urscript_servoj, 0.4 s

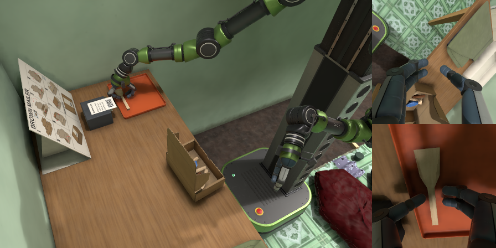R joints 30 40 41 26 -48 138, 673 -517 11, -1 1 -100, -100 -1 1, 28, tips 0 -23 129, 12 22 130, -12 22 130. L joints -20 -26 141 -54 -76 -126, 386 255 177, 32 27 -91, 69 58 42, 23, tips 0 21 146, 12 -20 147, -12 -20 147. Torso joints 652. Base. Camera 915 513 1019, -34 -56 -76, -88 46 5
servoj([0.5186, 0.6947, 0.7110, 0.4551, -0.8384, 2.4046]) # right
rq_move(198) # right
set_thumb([0.000, -0.023, 0.129]) # right
set_index([0.012, 0.022, 0.130]) # right
set_middle([-0.012, 0.022, 0.130]) # right
servoj([-0.3497, -0.4597, 2.4619, -0.9410, -1.3324, -2.1953]) # left
rq_move(208) # left
set_thumb([0.000, 0.021, 0.146]) # left
set_index([0.012, -0.020, 0.147]) # left
set_middle([-0.012, -0.020, 0.147]) # left
set_torso([0.652])
set_base([0.000, 0.000, 0.0000])

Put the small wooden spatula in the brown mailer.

servoj([0.5225, 0.6909, 0.6867, 0.4690, -0.8142, 2.3830]) # right
rq_move(203) # right
set_index([0.012, 0.021, 0.131]) # right
set_middle([-0.012, 0.021, 0.131]) # right
set_thumb([0.000, 0.020, 0.146]) # left
set_base([0.000, 0.000, -0.0003])
